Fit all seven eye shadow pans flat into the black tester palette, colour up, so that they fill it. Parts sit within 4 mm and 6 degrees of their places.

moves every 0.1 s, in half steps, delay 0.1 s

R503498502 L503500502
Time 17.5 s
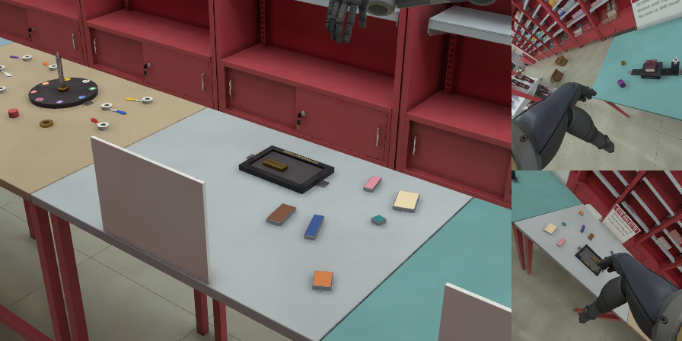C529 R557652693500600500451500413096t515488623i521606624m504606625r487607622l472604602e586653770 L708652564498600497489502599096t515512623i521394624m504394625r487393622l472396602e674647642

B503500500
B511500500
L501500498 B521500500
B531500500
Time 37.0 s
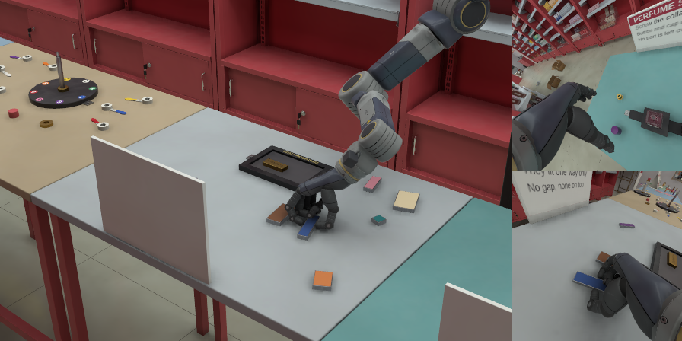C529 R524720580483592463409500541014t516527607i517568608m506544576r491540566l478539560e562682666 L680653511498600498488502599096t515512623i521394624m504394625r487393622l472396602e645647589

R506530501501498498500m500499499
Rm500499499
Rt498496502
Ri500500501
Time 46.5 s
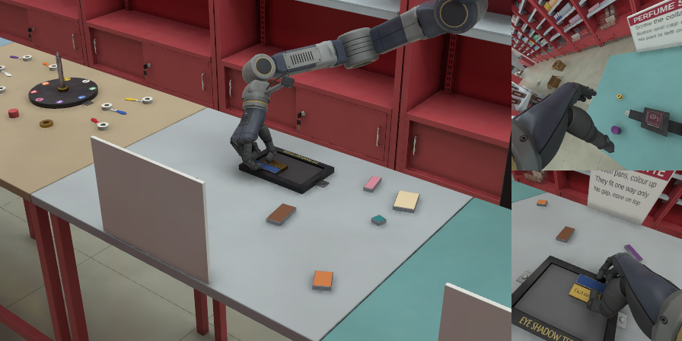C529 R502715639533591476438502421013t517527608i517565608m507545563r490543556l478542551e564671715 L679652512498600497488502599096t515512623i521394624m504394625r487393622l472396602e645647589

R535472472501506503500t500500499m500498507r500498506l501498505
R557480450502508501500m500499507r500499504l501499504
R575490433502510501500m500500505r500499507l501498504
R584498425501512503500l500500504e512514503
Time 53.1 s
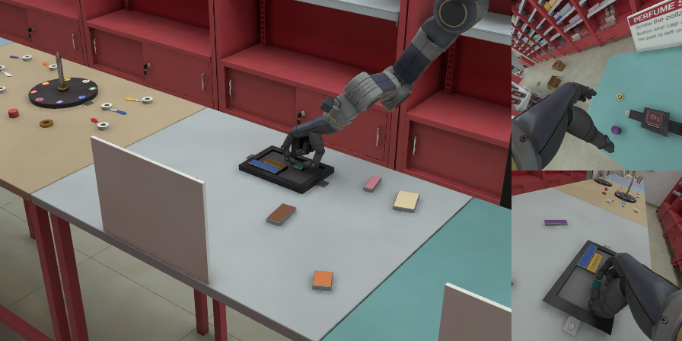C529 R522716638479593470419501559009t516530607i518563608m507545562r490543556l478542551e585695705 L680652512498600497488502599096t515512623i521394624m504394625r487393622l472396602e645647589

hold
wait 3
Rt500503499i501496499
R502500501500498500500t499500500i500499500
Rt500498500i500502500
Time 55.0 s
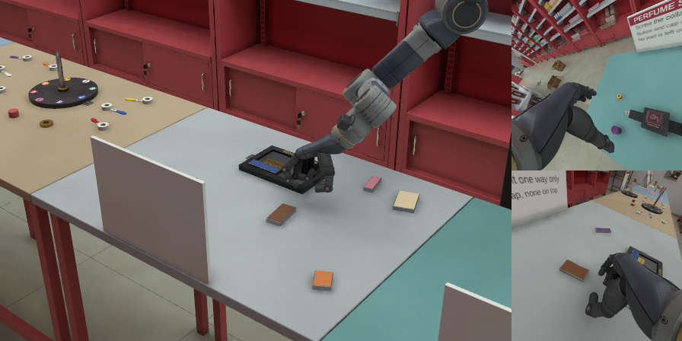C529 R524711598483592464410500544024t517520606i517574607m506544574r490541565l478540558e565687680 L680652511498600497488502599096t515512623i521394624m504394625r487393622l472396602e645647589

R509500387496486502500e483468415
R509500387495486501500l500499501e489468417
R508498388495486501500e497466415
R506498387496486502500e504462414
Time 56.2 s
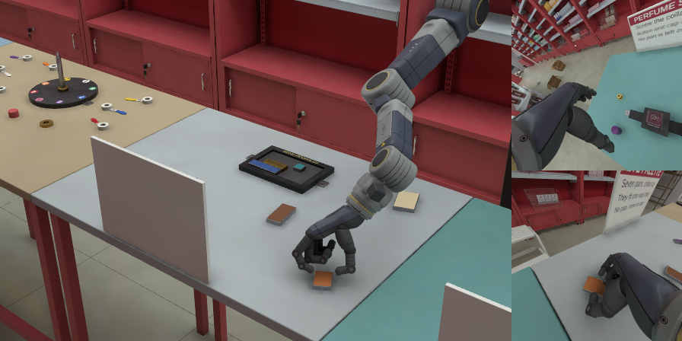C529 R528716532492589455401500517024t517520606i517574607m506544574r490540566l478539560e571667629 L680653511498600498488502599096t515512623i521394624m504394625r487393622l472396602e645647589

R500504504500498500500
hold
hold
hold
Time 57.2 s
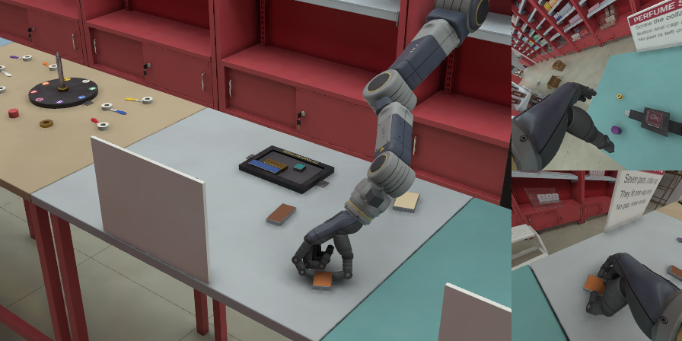C529 R528718533493589455401500516018t517524607i517570608m506544574r490540566l478539560e571667629 L680653511498600498488502599096t515512623i521394624m504394625r487393622l472396602e645647589

Rt500499499i500498499
Rt500502498i501496498m500500497r500500498l501501498
Rt500504498i501496498r500500497
Rm500500497r500500497l501500497
R502490504t500505499i501494498m500500497r500500497l501500497
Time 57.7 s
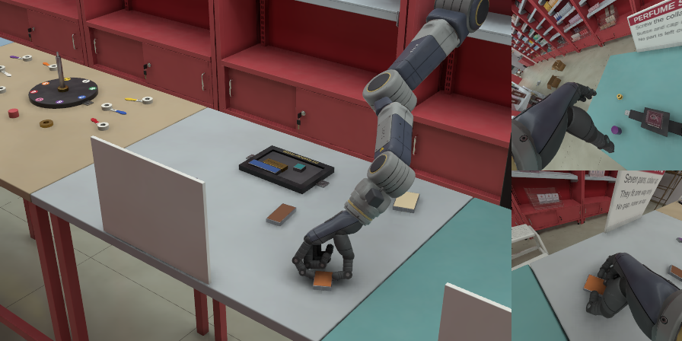C529 R528718532493589455401500516018t517524606i517569608m506544572r490540564l479540558e571667629 L680653511498600498488502599096t515512623i521394624m504394625r487393622l472396602e645647589

R501474505500502500500m500500497r500500497
R499462525500504500500m500500497r500500497l500500498
R495454555500508500500m500500497r500500497l500500498
R490464587500512500500e461524570
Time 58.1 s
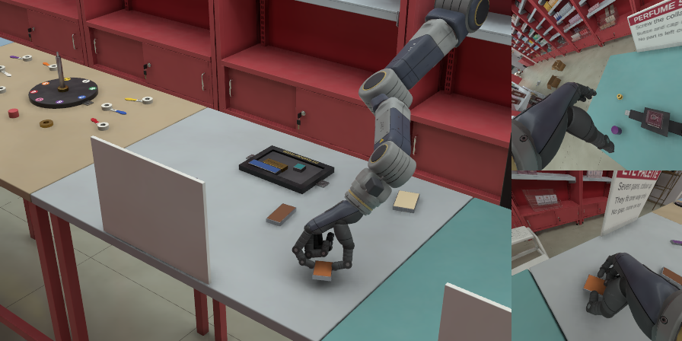C529 R528713536492589455402500519018t517524607i517569608m507544568r490540560l479540555e569667631 L680653511498600498488502599096t515512623i521394624m504394625r487393622l472396602e645647589

R488482609500516500500m500500497r500501497l500501498e464532584
R487496620500518500500e475540590
R488500623500518500500m500500497l500501498e486542590
R488500623500518500500e496540589
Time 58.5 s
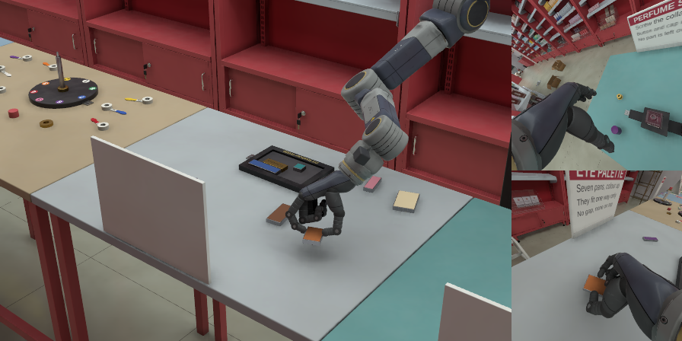C529 R524709560486589456405500530018t517524607i517569608m507544565r490541557l479541552e562674649 L680652512498600498488502599096t515512623i521394624m504394625r487393622l472396602e645647589

R489500621500518500500m500501498r499501499l500501499e505538586
R489500621500518500500e510536585
R488500623500520500500e518534583
R488500623501520498500r500502499e526530581
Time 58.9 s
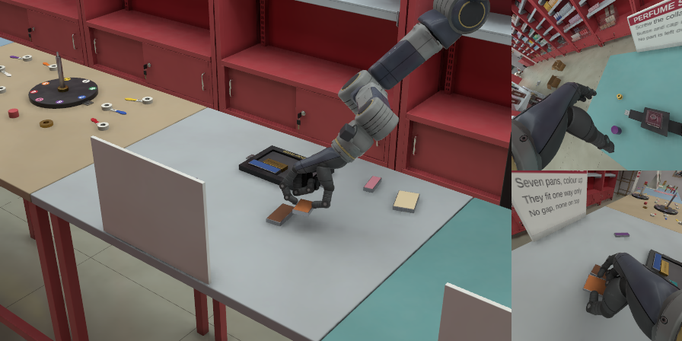C529 R521709586480588458410500543018t517524607i517569608m507545562r490541556l478542551e562683669 L680653512498600498488502599096t515512623i521394624m504394625r487393622l472396602e645647589

R487500620501518498500e532528579
R487500620502518501500e537526578
R489500621502518501500e544524575
R489500612500518500500e546522564
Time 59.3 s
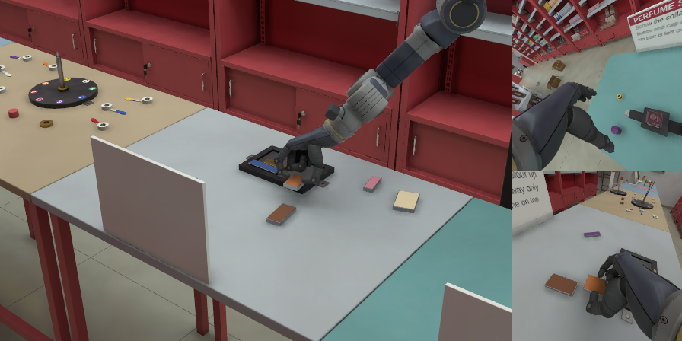C529 R518709609475588461416500554018t517524607i517569608m507545562r490543556l478542551e569690687 L680652512498600498488502599096t515512623i521394624m504394625r487393622l472396602e645647589

R491502597500516500500e544518552
R494508569500510500500e535512535
R498516538502506501500
R500514516
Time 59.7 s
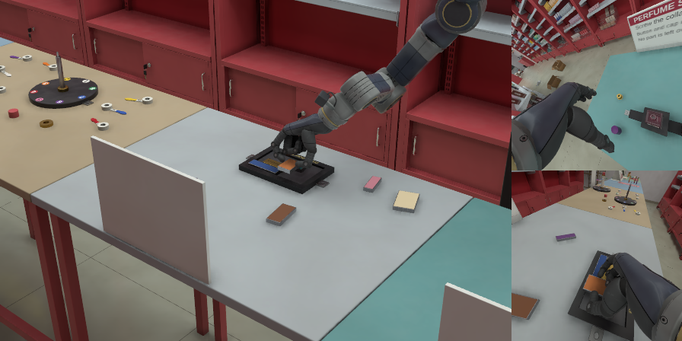C529 R516711631471588463422501563018t517524607i517569608m507545562r490543556l478542551e579694699 L680652512498600497488502599096t515512623i521394624m504394625r487393622l472396602e645647589

R502508504
R502500501
hold
hold
hold
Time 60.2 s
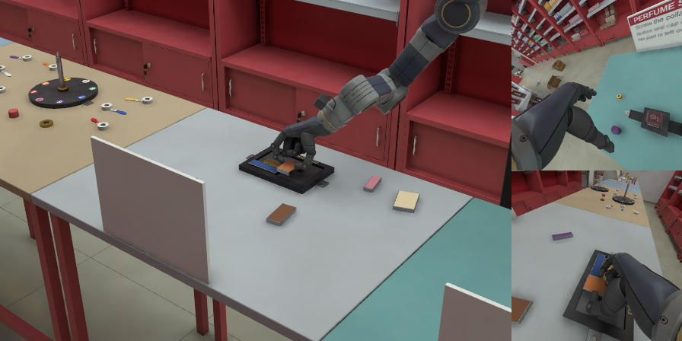C529 R515712632470589464423500563018t517524607i517569608m507545562r490543556l478542551e581695700 L680652512498600498488502599096t515512623i521394624m504394625r487393622l472396602e645647589

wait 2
R502504501498500499500
R501510503497500498500
R502508504
R505502503498500499500
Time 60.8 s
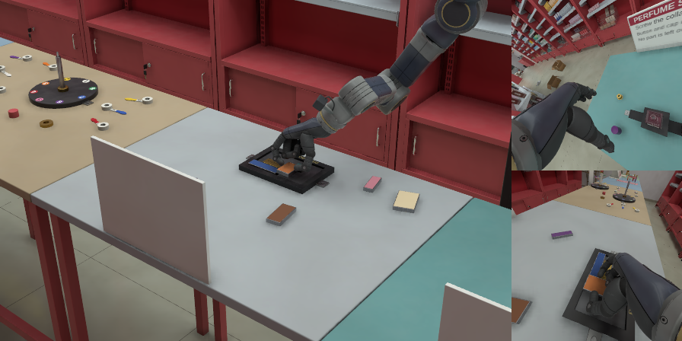C529 R515714632471588463423501564018t517524607i517569608m507545562r490543556l478542551e582695701 L680652512498600498488502599096t515512623i521394624m504394625r487393622l472396602e645647589

R503500502
R502502501
R502504501
R504506500
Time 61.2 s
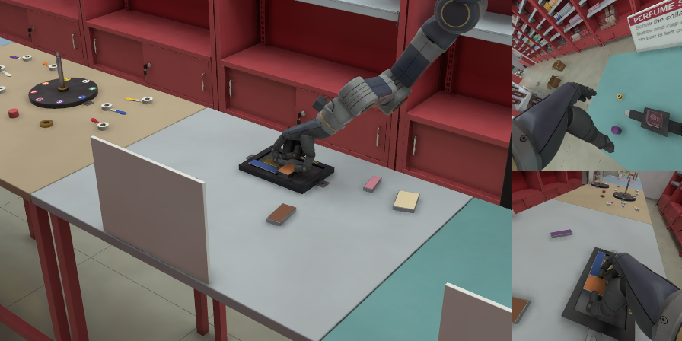C529 R515715632472588463423502564018t517524607i517569608m507545562r490543556l478542551e583696701 L680652512498600497488502599096t515512623i521394624m504394625r487393622l472396602e645647589

R500504500
R496500500
R497498501
hold
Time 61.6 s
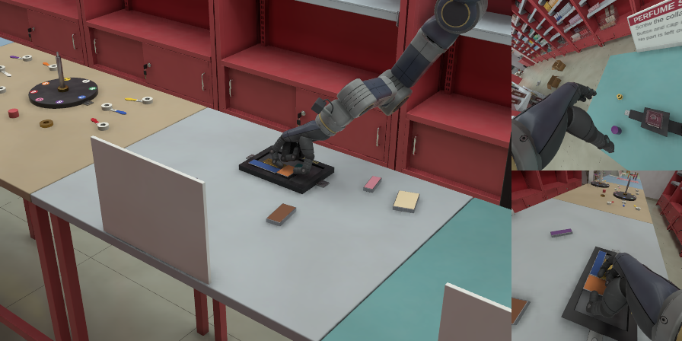C529 R515716632472588463423502564018t517524607i517569608m507545562r490543556l478542551e583696701 L680652512498600497488502599096t515512623i521394624m504394625r487393622l472396602e645647589

hold
hold
hold
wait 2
R502498501500498500500t500503499i500497499
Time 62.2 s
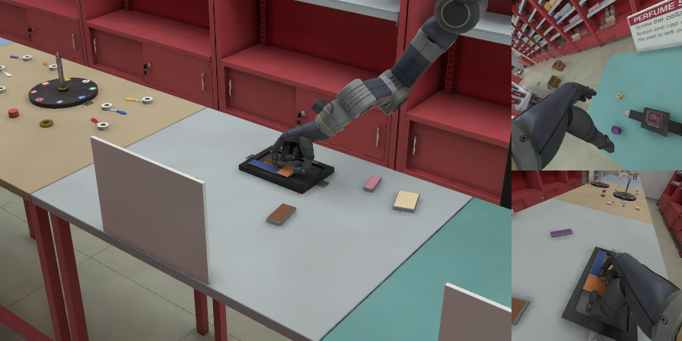C529 R515716632472588463423502564018t517524607i517569608m507545562r490543556l478542551e583696701 L680652512498600497488502599096t515512623i521394624m504394625r487393622l472396602e645647589

Rt500499500i500499500
Rt500498500i500502500
R502496501500498500500t500497500i500503500
R502484497t500497500i500505500m500499502r500499502l500499501
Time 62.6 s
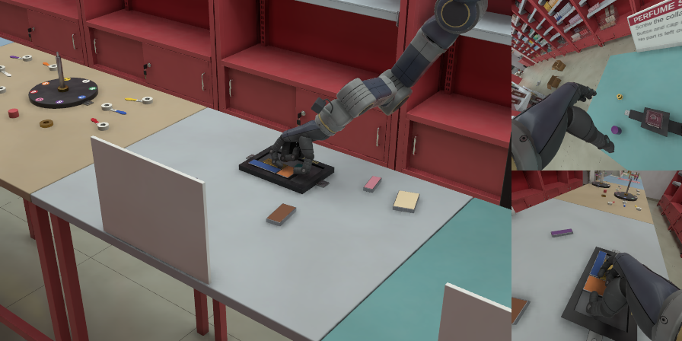C529 R515716632472588462422502563020t517522607i517570608m507545562r490543556l478542551e583696701 L680652512498600497488502599096t515512623i521394624m504394625r487393622l472396602e645647589

R500474488m500499507r500498504l501498503
R497474459503496499500m500499509r500499503l501498505e451478473
R494480429504494498500i499500500m500499507r500499506l500500504e433470453
R492490404504492498500m500500505l500500502e430466433
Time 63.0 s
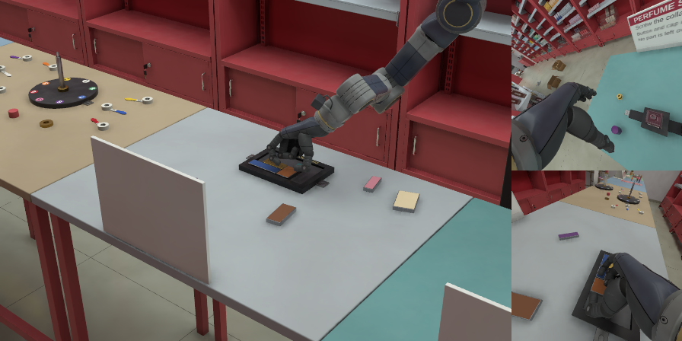C529 R514712628473589463421502561024t517520607i517574608m507544569r490541559l479540554e578694698 L680652512498600497488502599096t515512623i521394624m504394625r487393622l472396602e645647589

R490498392505490499500r500500504l500500502e437466418
R487502388504490500500t500501500r500500502e445464412
R490504392504490500500r500500502l500500502e457464412
R493516414503492499500e476474427
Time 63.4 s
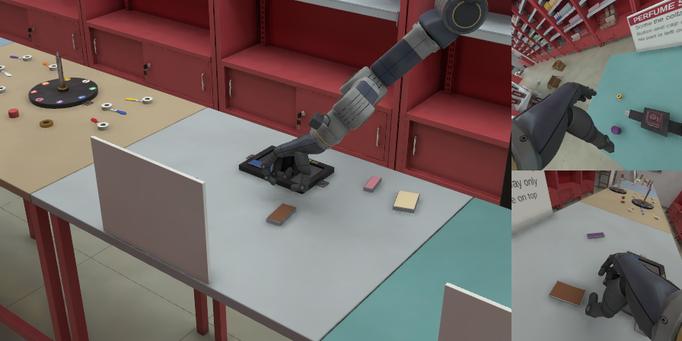C529 R511711605477591464417501556024t517520607i516573608m507544574r490541564l478540557e564686682 L679653511498600497488502599096t515512623i521394624m504394625r487393622l472396602e645647589

R496528440e493486449
R500530469500498500500r500499501l501500501
R501524491
R502514501
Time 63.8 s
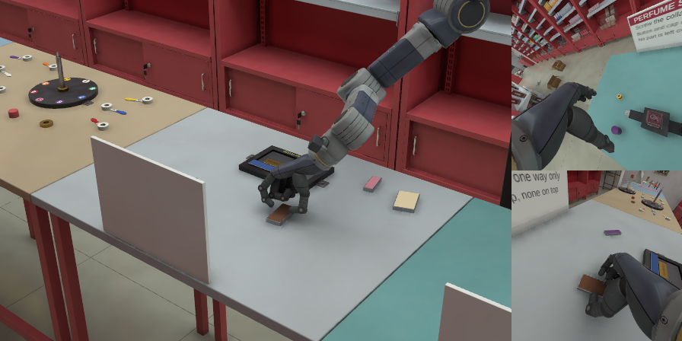C529 R510717591479591465415500553023t517521607i516573608m507544574r490540566l479540559e561682670 L680652511498600497488502599096t515512623i521394624m504394625r487393622l472396602e645647589

Rl500499501
hold
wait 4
Rt501505500i501495500
hold
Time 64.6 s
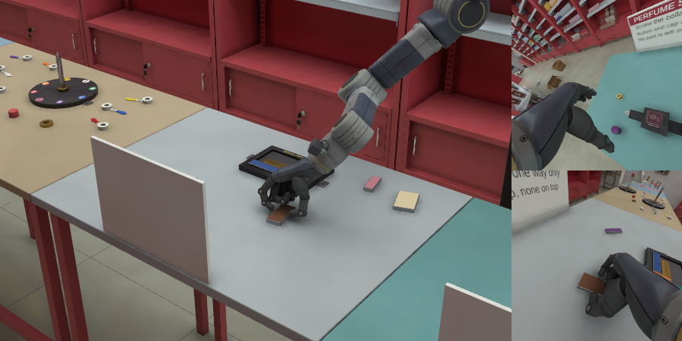C529 R510719591479591465415500553023t517521607i516573608m507544574r490540566l478539560e562683670 L680652512498600498488502599096t515512623i521394624m504394625r487393622l472396602e645647589

Ri500495500
Rt500500499i500499500
Ri500497499r500501499l500500499
Rt500503498i501495498m500500497r500500497l501500497
